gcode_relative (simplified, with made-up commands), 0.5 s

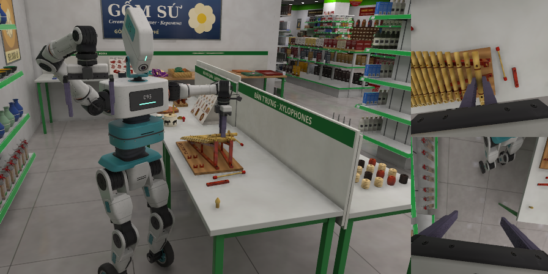R 419 -429 447, 0 0 -100, 50 87 0, 128. L 374 319 194, 0 0 -100, 87 -49 0, 17. Base. Camera 1503 -956 739, -67 68 -31, 71 71 2

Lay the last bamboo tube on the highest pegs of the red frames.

T2 G91 G1 X-1.6 Y-0.4 Z-23.0 A0.0 B0.0 C0.0 S0.0
